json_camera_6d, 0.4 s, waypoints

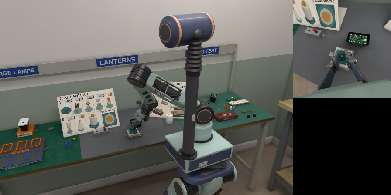R -85 194 1566, -41 60 69, 65 -34 68, 22. Base. Camera 907, -2 -91 -42
{"arm": {"position": [-0.085, 0.194, 1.566], "rotation": [-0.639, -0.727, 0.251, 0.650, -0.336, 0.682], "gripper": 0.022}, "base": [0.000, 0.000, 0.000]}

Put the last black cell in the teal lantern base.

{"arm": {"position": [-0.089, 0.170, 1.555], "rotation": [-0.645, -0.724, 0.246, 0.643, -0.339, 0.687], "gripper": 0.039}, "base": [0.000, 0.000, 0.000]}
